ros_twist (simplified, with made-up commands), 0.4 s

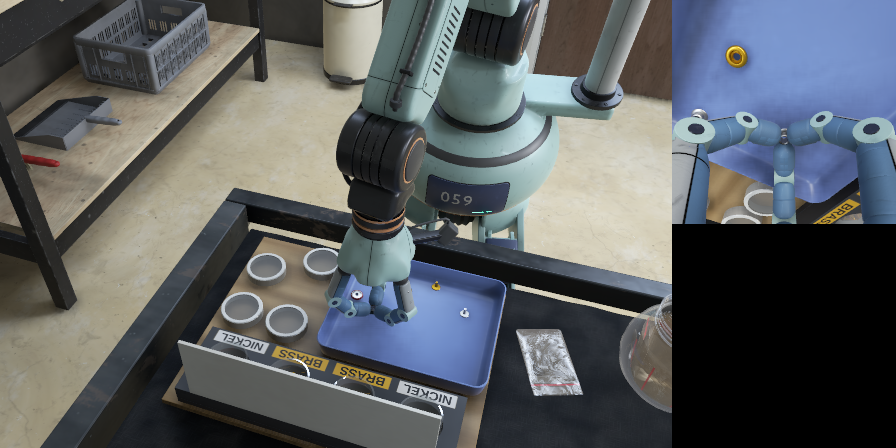R 423 -127 27, 0 0 -100, 100 -10 0, 7, tips 0 -11 132, 10 6 132, -10 6 132. Base. Camera 982 -84 668, -74 -12 -66, -16 99 0

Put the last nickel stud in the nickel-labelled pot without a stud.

twist: {linear: {x: 0.105, y: -0.142, z: 0.067}, angular: {x: 0.00, y: 0.00, z: 0.03}}
gripper: {position: 0.000}
thumb: {thumb_x: 0.000, thumb_y: 0.000, thumb_z: 0.000}
index: {index_x: 0.000, index_y: 0.000, index_z: 0.000}
middle: {middle_x: 0.000, middle_y: 0.000, middle_z: 0.000}
cmd_vel: {linear: {x: 0.000, y: 0.000}, angular: {z: 0.000}}
